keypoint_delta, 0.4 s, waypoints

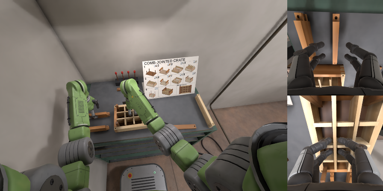R -75 707 382, 0 100 0, 14 0 -99, 14, tips 19 -15 146, 18 15 146, -18 16 147, -18 -15 146. L -333 698 366, 0 100 0, -12 0 99, 55, tips 18 35 146, 18 -36 146, -18 -36 146, -18 36 146. Base. Head -6 54. Camera 791, 0 81 59, 100 0 0

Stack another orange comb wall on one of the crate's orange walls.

R500461500501500495500500504t500500500i500500500m500500500r500500500 L500500500504501468496501533t500483497i500523496m500523496r500477496 B500500500 E500500
